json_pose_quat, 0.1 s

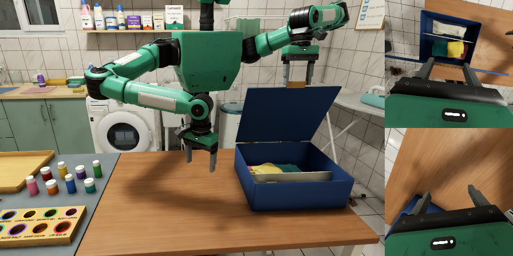R 587 -218 970, 0 0 -100, -82 -57 0, 89. L 571 152 1229, 16 -4 -99, -26 -97 0, 70. Base. Camera 1227 -450 1391, -88 28 -39, 30 95 0
{"right": {"position": [0.587, -0.218, 0.970], "rotation": [0.001, -0.886, 0.464, 0.002], "gripper": 0.089}, "left": {"position": [0.571, 0.152, 1.229], "rotation": [0.011, 0.988, -0.131, 0.082], "gripper": 0.070}, "base": [0.000, 0.000, 0.000]}

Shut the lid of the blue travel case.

{"right": {"position": [0.588, -0.221, 0.969], "rotation": [0.000, -0.885, 0.465, 0.002]}, "left": {"position": [0.595, 0.144, 1.219], "rotation": [0.015, 0.988, -0.130, 0.082], "gripper": 0.065}}
